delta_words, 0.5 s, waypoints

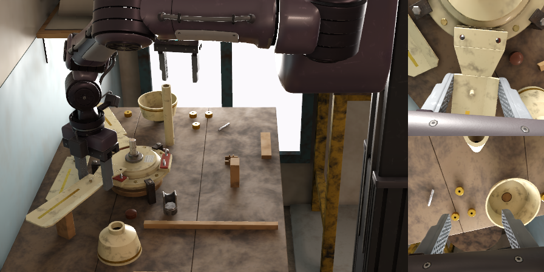R -82 718 1532, 1 100 0, -98 1 22, 67. L -251 778 1168, 0 100 0, 83 0 -55, 57. Base. Camera 861, -2 50 86, 100 3 0

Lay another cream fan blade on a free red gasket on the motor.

R right 0 L down 13 near 1 tipaway 0 close 11 B500500500
